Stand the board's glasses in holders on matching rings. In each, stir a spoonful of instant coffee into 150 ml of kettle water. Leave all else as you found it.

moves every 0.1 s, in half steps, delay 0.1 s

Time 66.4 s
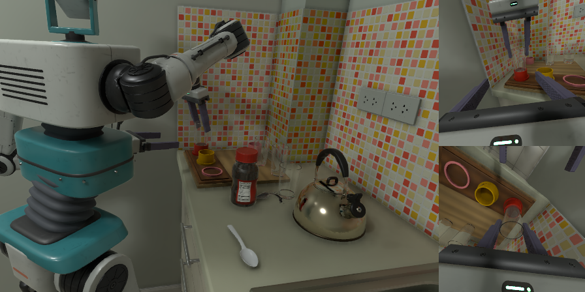C518 R489576534525595518441500581058e507491459 L456583520578513561562500421128e330591474

R500520500
R499512498500502500520
R499506498
R500502500
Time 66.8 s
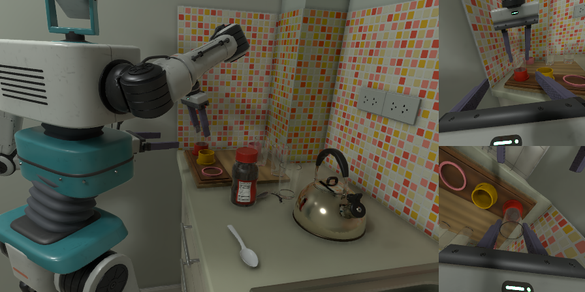C518 R488580534525595518442500581058e507493460 L456583520578513561562500421128e330591474

hold
hold
hold
hold
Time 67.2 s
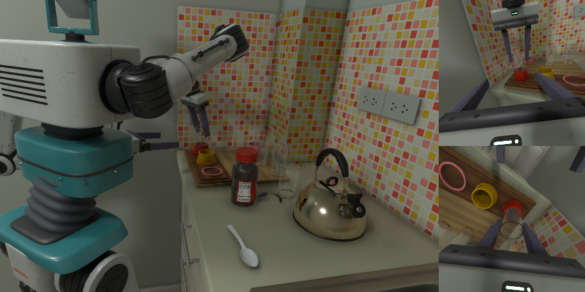C518 R488580534525595518442500581058e507493460 L456583520578513561562501421128e330591474

hold
hold
hold
hold
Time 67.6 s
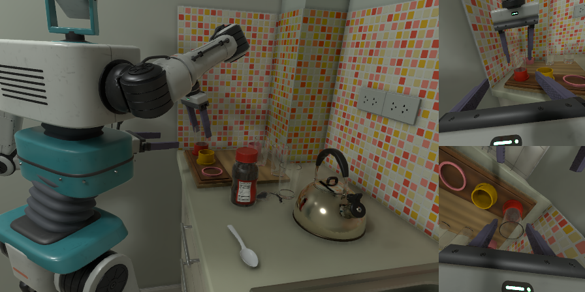C518 R488580534525595518442500581078e507494460 L456583520578513561562500421128e330591474

hold
hold
hold
hold
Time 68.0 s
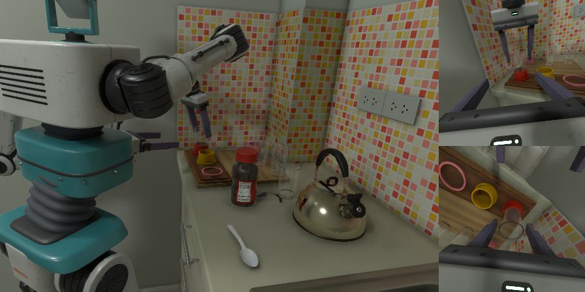C518 R488580534525595518442500581078e507494460 L456583520578513561562500421128e330591474

R500490500
R503478501500498500506
R511464502
R526458505
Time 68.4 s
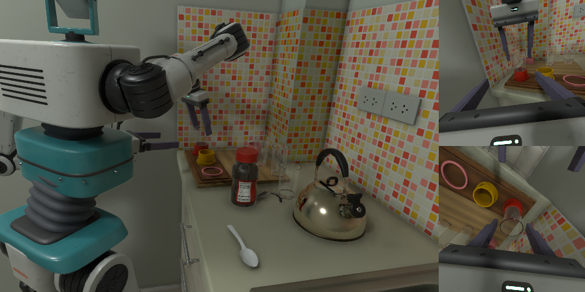C518 R489578535525595518441500581078e507493459 L456583520578513561562500421128e330591474

R544460514501498497500e506484487
R562470517502496495500
R579488522503494497500
R588508525503494497500
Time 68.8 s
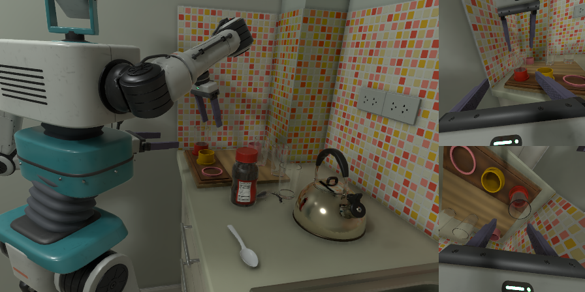C518 R500569538526594520439500579084e509490456 L456583520578512561562500421128e330591474

R589524527505494496500
R587532527504494494500
R586538525504496494500
R586542524504496494500
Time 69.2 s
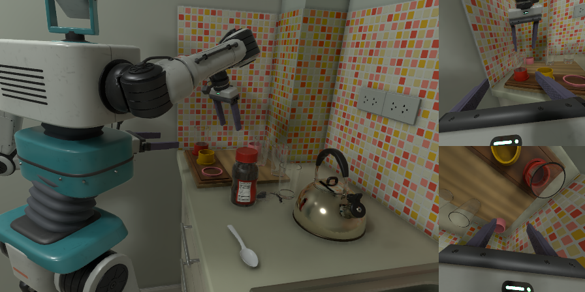C518 R520575544528593524436500577084e514496455 L456583520578513561562501421128e330591474

R584544524505494496500
R582540525505494496500
R574534521502496495500
R560528518502496495500
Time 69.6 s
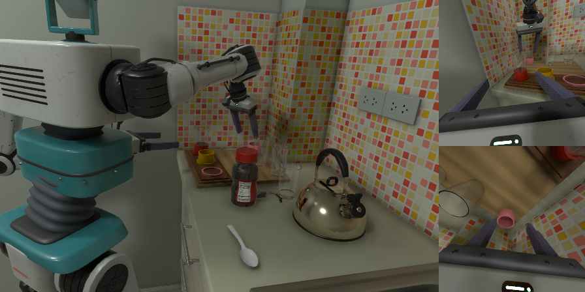C518 R539584549529592527433500574084e516506457 L456583520578513561562501421128e330591474

R542518514
R526510507504498499500
R512504504
hold
